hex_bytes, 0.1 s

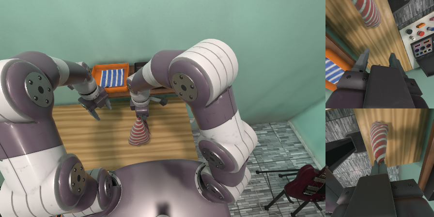R -87 565 338, -3 100 3, -9 -3 100, 5. L -269 537 344, 0 100 -1, -57 -1 -82, 60. Base. Head -6 56. Camera 1730, 0 83 56, 100 0 0

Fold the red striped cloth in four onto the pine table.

800800800800800800F7B7A384981D81F7CB7CB5C6800800800800800
